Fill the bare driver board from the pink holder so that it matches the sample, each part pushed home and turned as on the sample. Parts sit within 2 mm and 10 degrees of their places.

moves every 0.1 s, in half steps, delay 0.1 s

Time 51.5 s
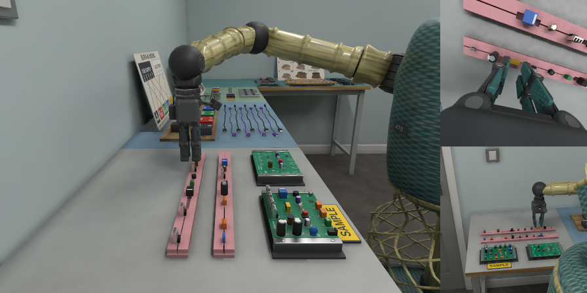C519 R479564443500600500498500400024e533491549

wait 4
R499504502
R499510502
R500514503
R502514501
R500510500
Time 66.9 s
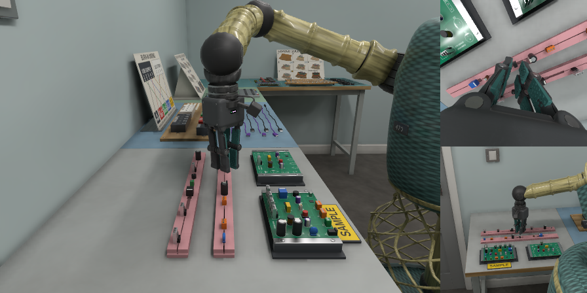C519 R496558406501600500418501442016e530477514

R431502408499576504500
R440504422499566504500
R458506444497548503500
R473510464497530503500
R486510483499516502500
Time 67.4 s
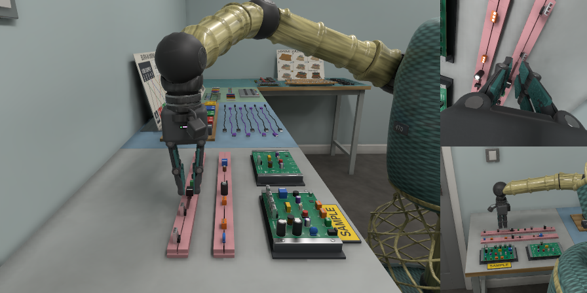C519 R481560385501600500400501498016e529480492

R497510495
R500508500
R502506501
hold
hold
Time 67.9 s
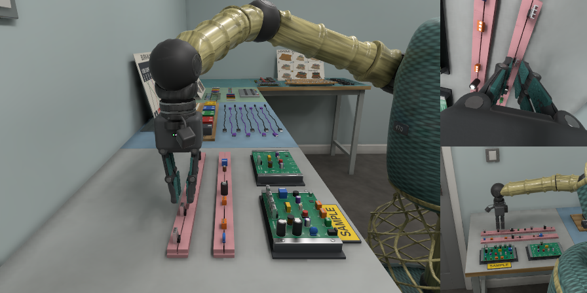C519 R480562384501600500400501502016e529481491

hold
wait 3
R500508500
R499518502
R499524502
R500524500
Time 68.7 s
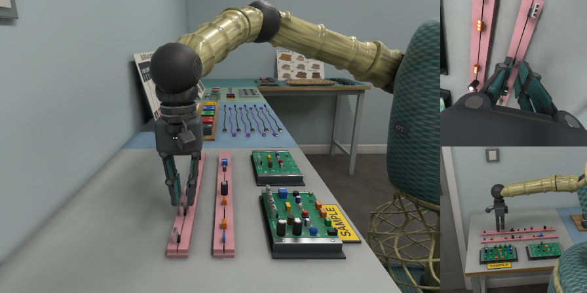C519 R480564384501600500400501502016e529483491

R500518500
R500512500
R500506500
hold
R500500500500500500484
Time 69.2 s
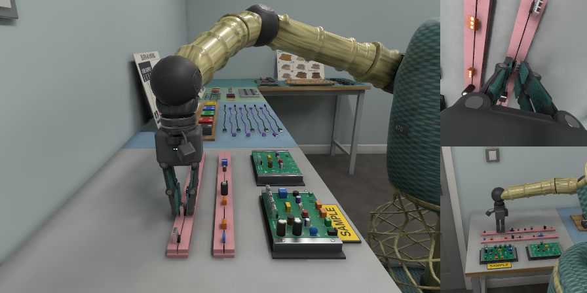C519 R480568384501600500400501502016e528484490

hold
hold
hold
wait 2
R502488501
R505474504
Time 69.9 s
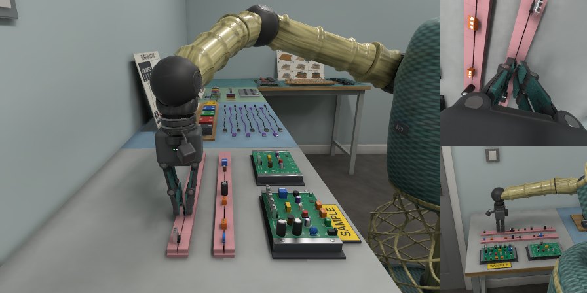C519 R480568384501600500400501502010e528484491

R515462520
R528458539
R544460563500500500500
R557468581
R571484599
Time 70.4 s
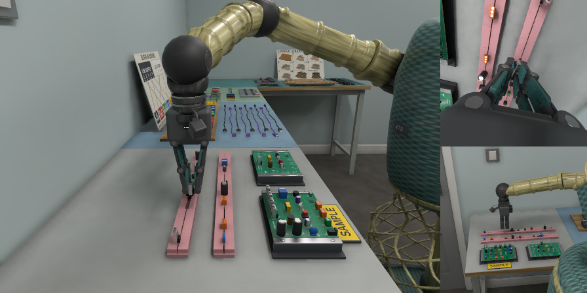C519 R487558395499600500400499502010e531473507

R578496609
R582500618
R585500620
R583498616
R578500609
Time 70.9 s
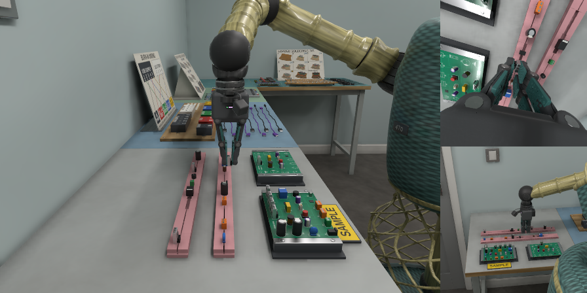C519 R509557425499600499400499502010e540465540

R571504596
R560508581
R542514559
R526518537
R513522519
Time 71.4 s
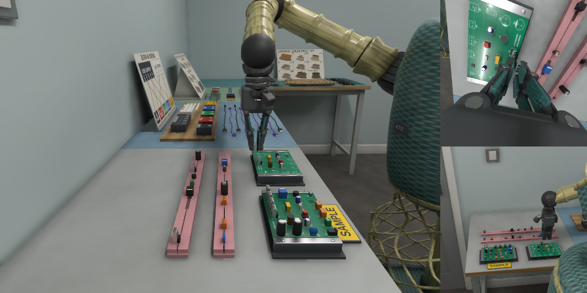C519 R524559447500600499400500502010e548465559

R503520505
R501514498
R500510497
hold
R500502500
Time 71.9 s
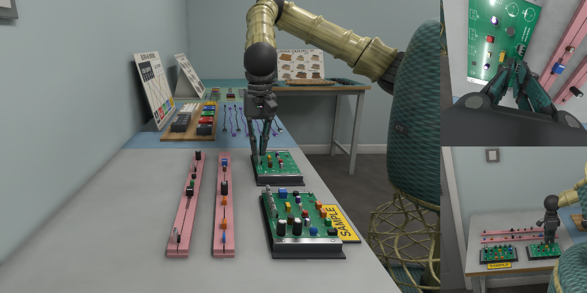C519 R525563449500600500400500502010e547466559

hold
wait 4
R501502498
R503504500
R503506500
R500508500
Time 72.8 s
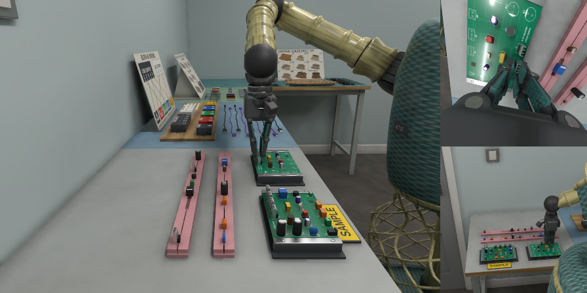C519 R525564449500600500400500502010e547466559

R500508500
R500508500
R500508500
R501508498
hold
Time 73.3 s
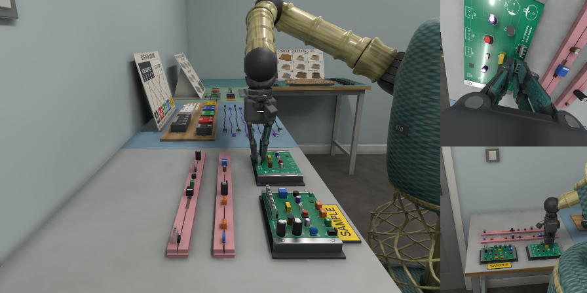C519 R525566449500600500400500502010e547467559

hold
R500500500
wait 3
R501500498500500500510
R501500498500500500504
R500502500
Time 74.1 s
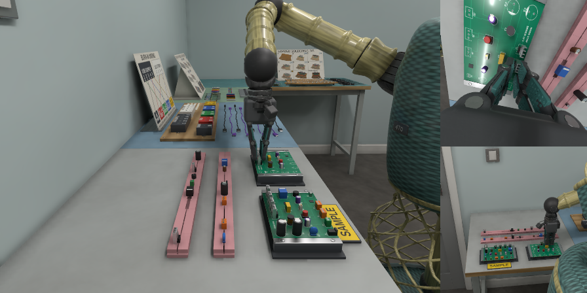C519 R525566448500600500400500502014e547467559

hold
R500500500
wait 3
R500492500
R501482498
R500474497
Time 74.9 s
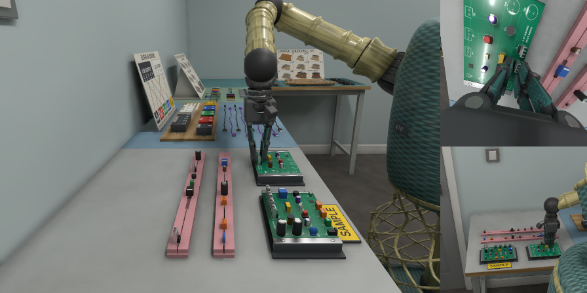C519 R525566449500600500400500502014e547466559

R495470493
R479474472
R460480448500500500506
R442492423
R431498408
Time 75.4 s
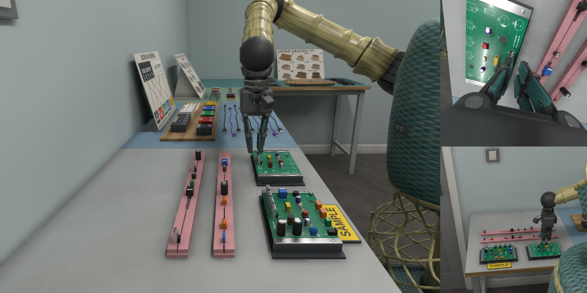C519 R519559441500600500400500502020e543465549

R427504403
R432508407
R447512427
R463516451
R481518476
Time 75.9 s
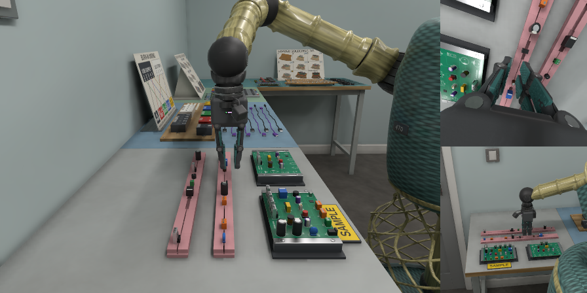C519 R502561418501600500400501502020e534470527

R495516493
R500512500
R500508500
R500506500
hold
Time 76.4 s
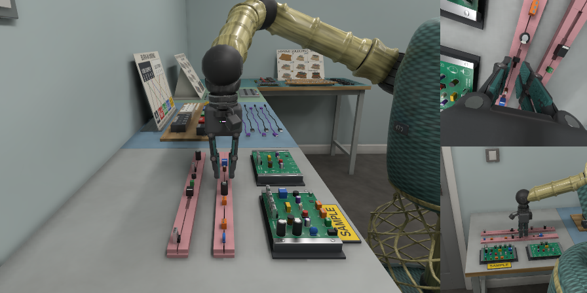C519 R501564416500600500400500502020e534471525

hold
hold
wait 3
R500504500
R501510498
R501514498
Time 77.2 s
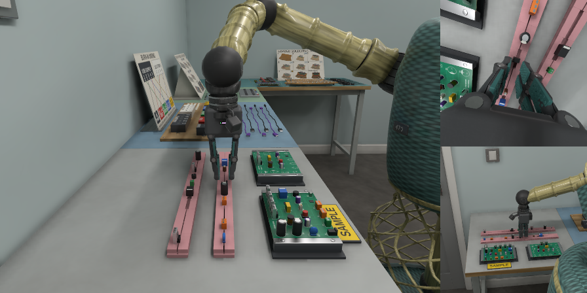C519 R501566416500600500400500502020e533472525

R501514498
R500510500
R500506500
R500504500
hold
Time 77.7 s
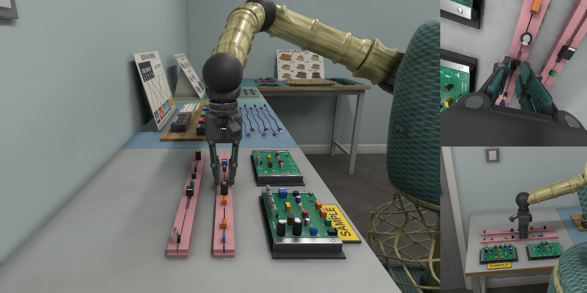C519 R501568416500600500400500502020e533473525

hold
R500498500500500500480
hold
hold
hold
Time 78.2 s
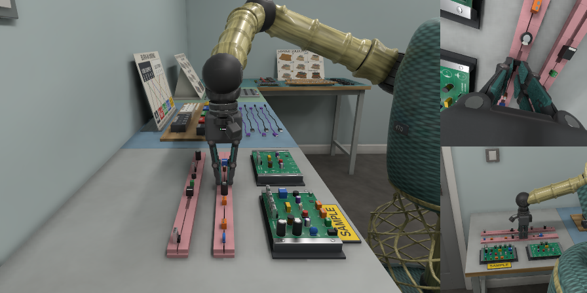C519 R501568416500600500400500502014e533473525

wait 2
R503488500
R510476503
R539462509
R573456519
R606460529
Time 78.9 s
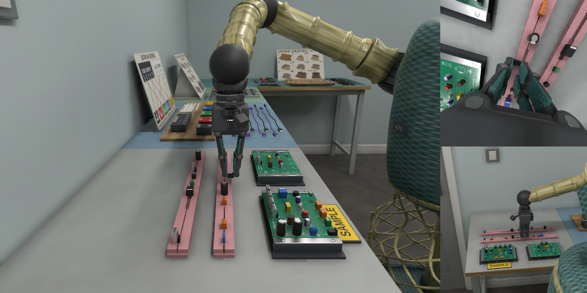C519 R509561418500600500400500502014e536467529

R630472535
R635488537
R630502535
R603512529
R571518518
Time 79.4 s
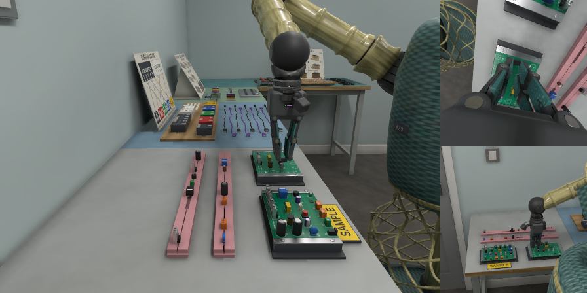C519 R542559428499600500400499502014e544457539

R535522508
R510522503
R502516501
R500510500
hold
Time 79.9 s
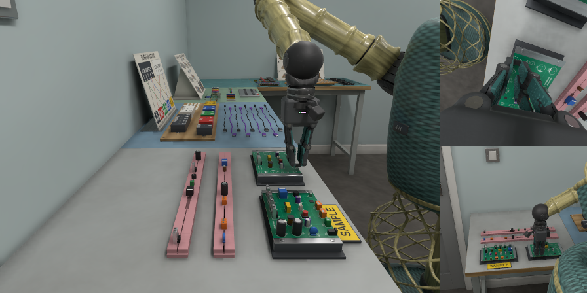C519 R546563429500600500400500502014e544458539

hold
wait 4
R500504500
R501508498
R501508498
R500508500
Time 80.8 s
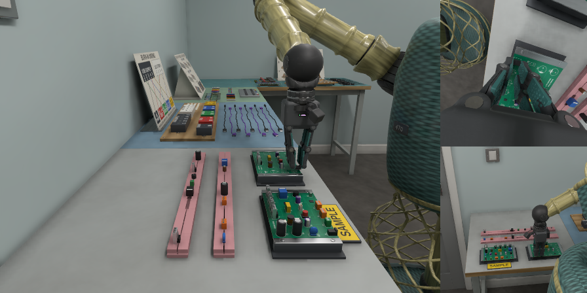C519 R546565429500600500400500502014e543459538

R500508500
R500508500
R501506498
R501506498
hold
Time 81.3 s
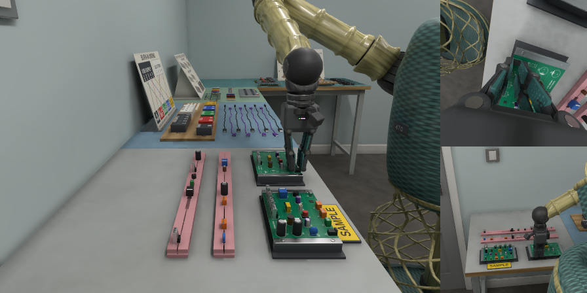C519 R546566429500600500400500502014e543459538

hold
R500500500
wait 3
R501500498500500500510
R501502498500500500504
R500504500
R500502500
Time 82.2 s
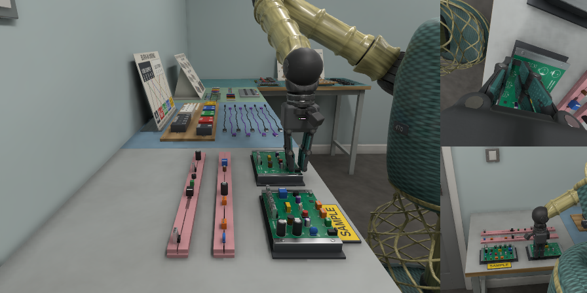C519 R546567429500600500400500502018e542460538

hold
hold
R500490500
R498480499
R495470493
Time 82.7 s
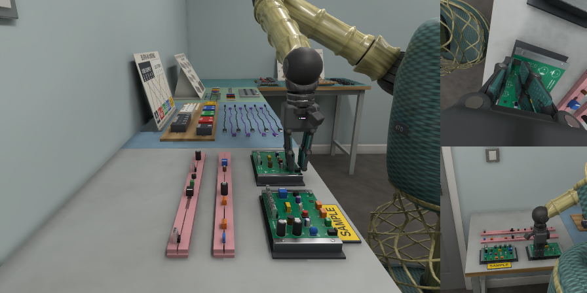C519 R546565429500600500400500502018e543459538

R487468487
R472472471
R455478454
R438488437
R424496426
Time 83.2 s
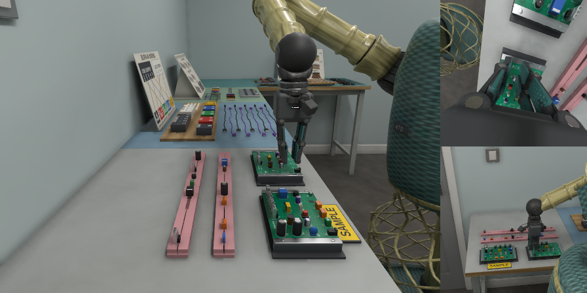C519 R537558419501600500400501502018e541458531

R413502414
R405502405
R399502400
R396500397
R397502399
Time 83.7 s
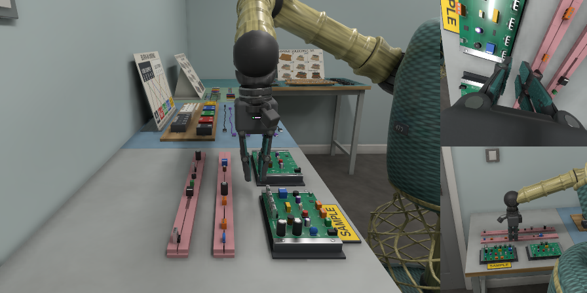C519 R511558393502600500400502502018e534468506

R399502400
R405500405
R414502413
R427504426499500504500
R438506440
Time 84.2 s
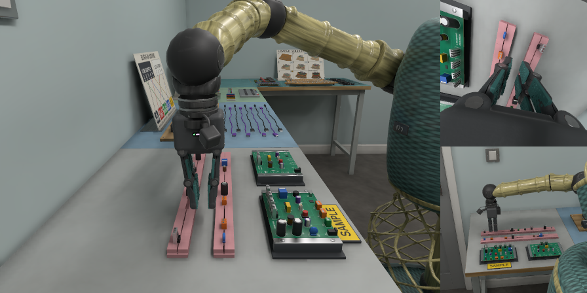C519 R486558369502600500400502502018e531481477

R455508457
R472510474
R487510487
R495510496
R500510500
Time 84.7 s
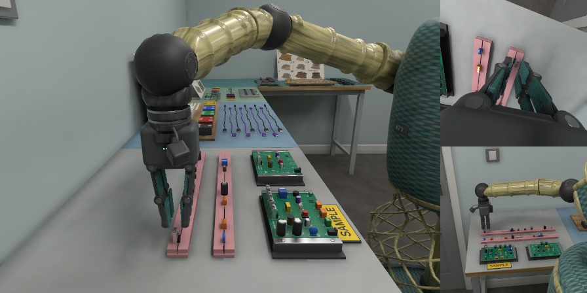C519 R479561362501600500400501502018e532487468

R500506500
R500502500
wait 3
R500500500
hold
hold
R500508500
R499518502
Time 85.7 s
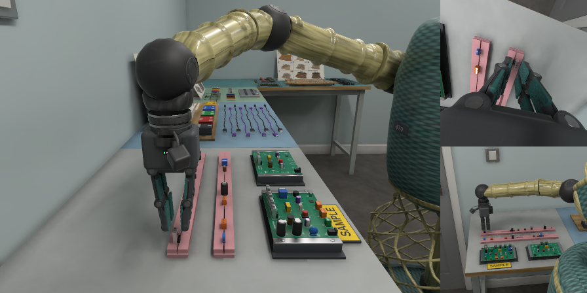C519 R479562362500600500400500502018e532487468

R499524502
R500524500
R503518500
R503512500
R500506500
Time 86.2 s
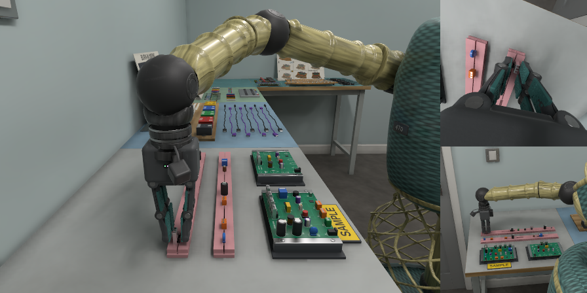C519 R479568362500600500400500502018e531490468

hold
hold
R500500500500500500482
hold
hold
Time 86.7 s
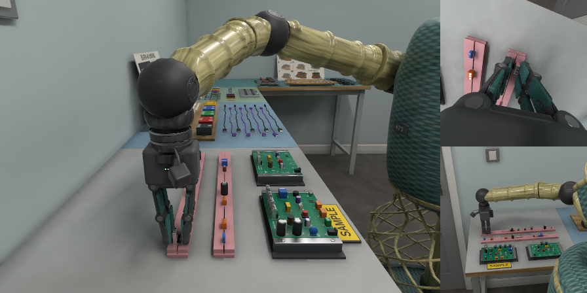C519 R479568362500600500400500502012e531490468

hold
hold
hold
R502488501
R503476503
R508462515
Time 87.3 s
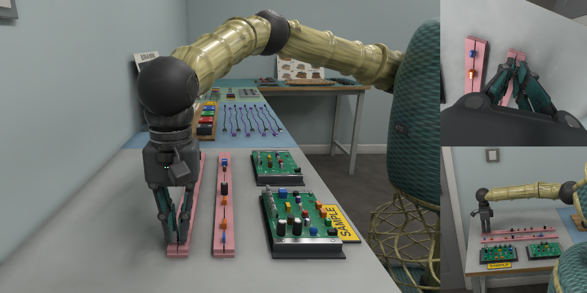C519 R479566362500600500400500502010e531489469

R514456530
R523460550
R533472564
R540484580e499454588
R547494594
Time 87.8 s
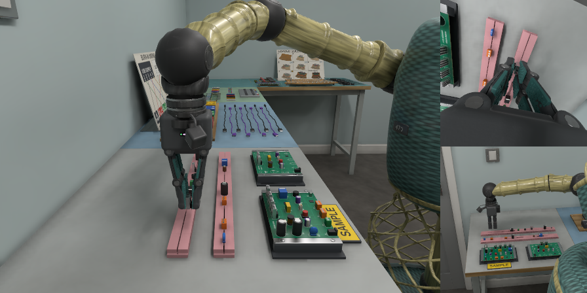C519 R487558377499600500400499502010e531477486

R553498604
R557500613
R560500618
R561498621
R561500624
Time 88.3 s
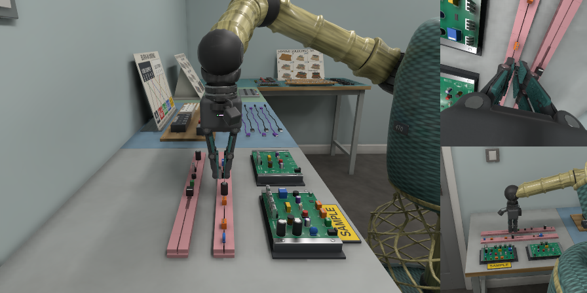C519 R502557407499600499400499502010e534468519

R561500624
R560500618
R557500610
R552502603
R547500594
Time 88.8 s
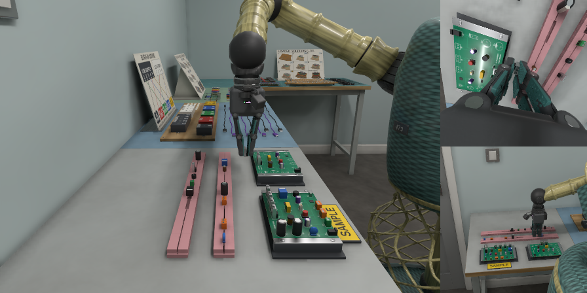C519 R517557438499600499400499502010e544464550

R540504580
R533508564
R523514545
R515518528
R507520514
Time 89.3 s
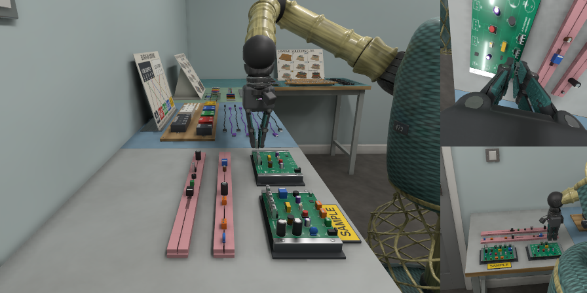C519 R525560454500600500400500502010e551465565

R502520504
R500516500
R498512499
hold
hold
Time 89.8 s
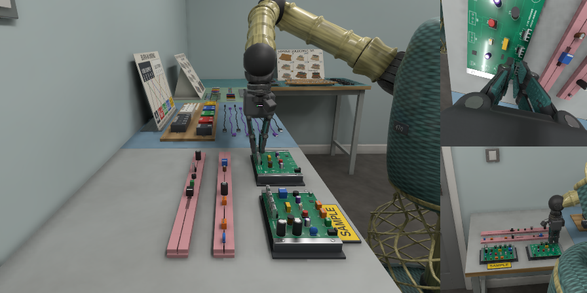C519 R525564455500600500400500502010e550466565

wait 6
R503502500
R503506500
R501508498
R501508498
R500506500
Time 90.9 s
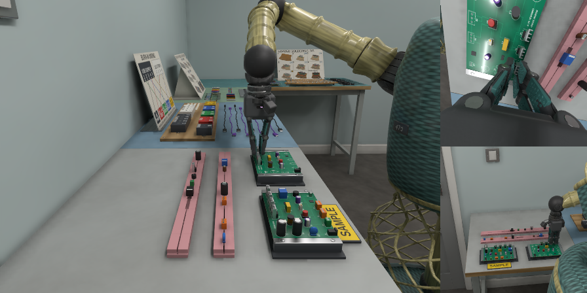C519 R525565454500600500400500502010e550467564

R500506500
R500508500
R501508498
hold
hold
